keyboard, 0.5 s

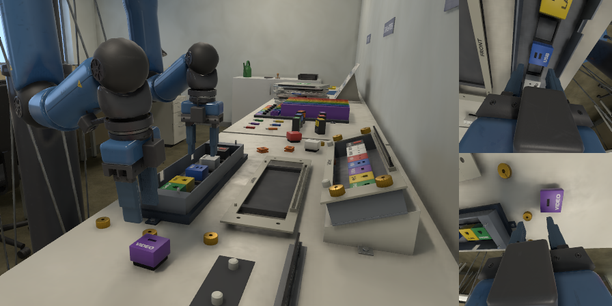R -139 240 526, 5 99 11, -28 12 -95, 45. L -64 234 856, 0 100 0, -97 0 23, 48. Base. Camera 1118, 0 27 96, 100 -2 0

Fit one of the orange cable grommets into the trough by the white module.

R> d63 r23 w130 i14 l5 x11 L> d66 r2 w115 q17
